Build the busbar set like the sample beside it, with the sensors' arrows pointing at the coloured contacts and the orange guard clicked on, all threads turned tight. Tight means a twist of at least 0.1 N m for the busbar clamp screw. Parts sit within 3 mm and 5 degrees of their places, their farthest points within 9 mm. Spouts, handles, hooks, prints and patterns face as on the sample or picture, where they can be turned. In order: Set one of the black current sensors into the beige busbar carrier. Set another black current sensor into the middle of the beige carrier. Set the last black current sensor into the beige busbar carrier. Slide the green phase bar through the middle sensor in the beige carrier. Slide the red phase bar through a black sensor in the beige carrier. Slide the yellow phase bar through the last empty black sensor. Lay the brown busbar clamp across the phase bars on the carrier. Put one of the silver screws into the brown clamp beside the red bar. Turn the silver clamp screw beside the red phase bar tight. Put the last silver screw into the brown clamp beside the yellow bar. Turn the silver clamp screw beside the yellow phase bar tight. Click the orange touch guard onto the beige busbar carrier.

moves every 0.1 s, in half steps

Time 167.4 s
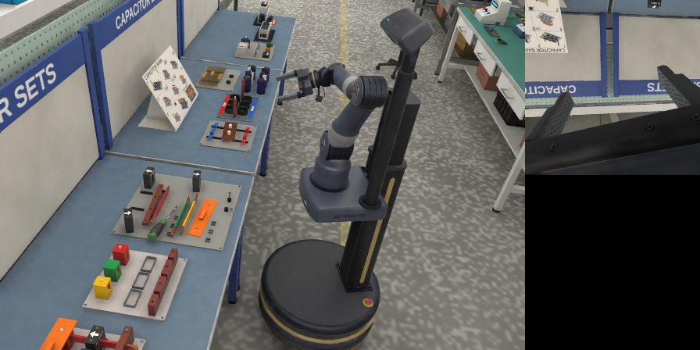C535 R528685664406534502508527404110e596645582

R500500502
B501502499
B505509496
B510518491
B514527487
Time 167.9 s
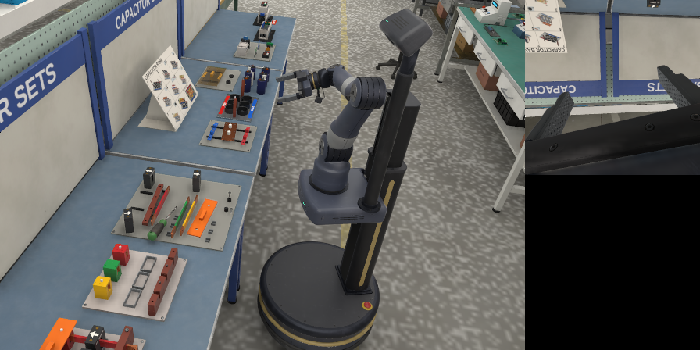C535 R527685660406534504506527404110e594645579

B518535483
B522541480
B526547477
B529553475
B531556473
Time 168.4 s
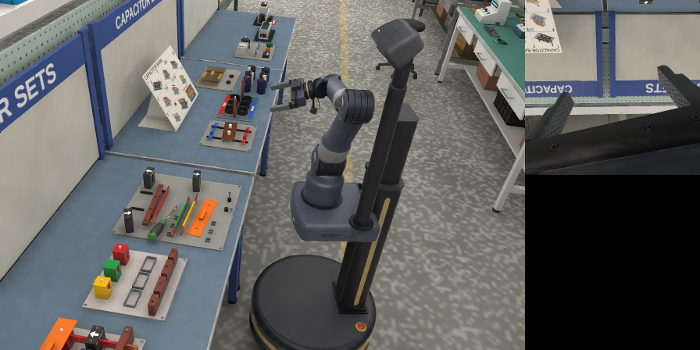C535 R520685639407534512498527404110e580645554

B532558472
B533559471
R498500500 B533559471
B532557471
B530554473
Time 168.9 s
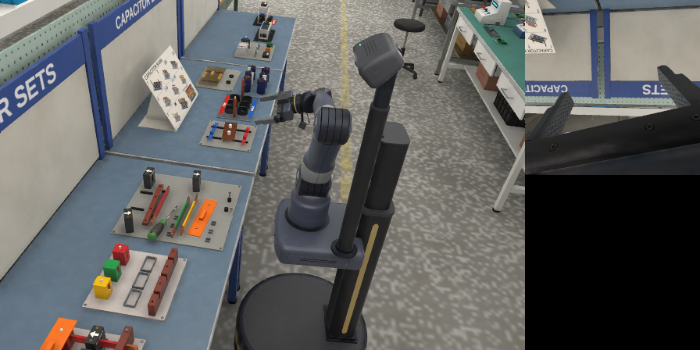C535 R508685614409534522487527405110e559645523

B527550476
B525545478
B521539481
B517531485
B512523489
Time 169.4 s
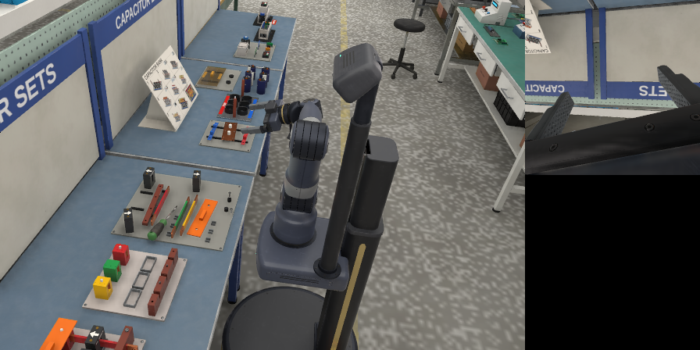C535 R499685598410534528480527406110e542645502

B508514493
B503506497
hold
hold
hold
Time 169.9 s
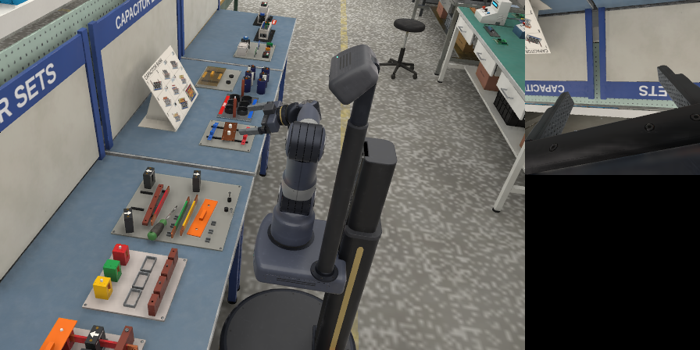C535 R498685597411534529480527406110e539645499

hold
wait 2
R500508502e500508500
R500522502e500522500
R500536502e500536500
R500546500e500542500
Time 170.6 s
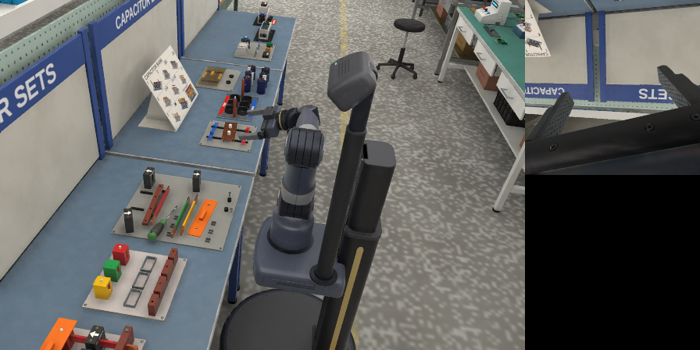C535 R498691597411534529480527406110e539649499

R500552500e500542502
R500550502e502540502
R500542502e500540500
R500538502e500540498
R500540502e500542500
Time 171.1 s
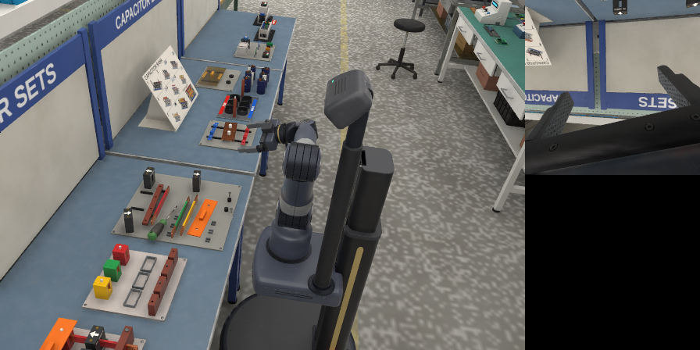C535 R498704597411534529480527406110e539660499

R500542502e500542500
R500540500e500542498
R500538500e500542498
R500532500e500542496
R500518502e500532496
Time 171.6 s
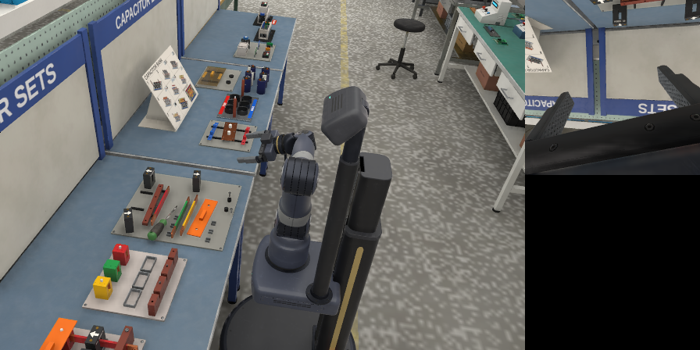C535 R498714596411534529480527406110e539672499

hold
hold
hold
hold
hold
R492506501498494496468
